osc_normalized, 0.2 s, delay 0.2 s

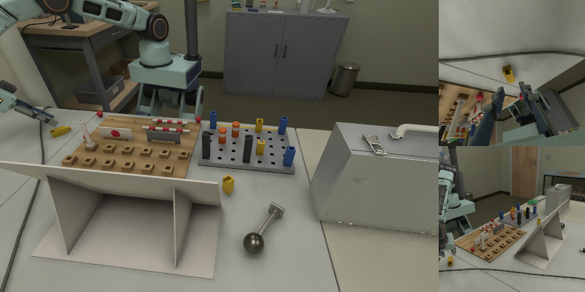R 439 -238 76, -53 30 -79, -50 -87 0, 40. Base. Camera 961 534 533, -76 -18 -63, -26 97 3

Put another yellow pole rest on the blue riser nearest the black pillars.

[-0.014, 0.011, -0.084, 0.000, 0.001, 0.013, 0.42, 0.000, 0.000, 0.000]
